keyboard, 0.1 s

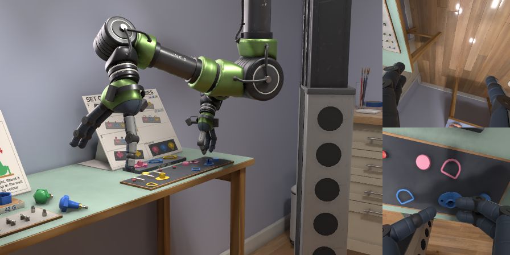R 55 391 1808, 0 100 -1, 36 1 93, 27, tips 0 -23 129, 12 22 131, -12 22 131. L -176 207 970, -33 93 -13, 79 20 -58, 126, tips 0 75 145, 12 -74 147, -12 -74 147. Base. Camera 1264, 0 16 99, 100 0 0

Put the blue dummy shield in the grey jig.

R> d1 f1 w1 x1
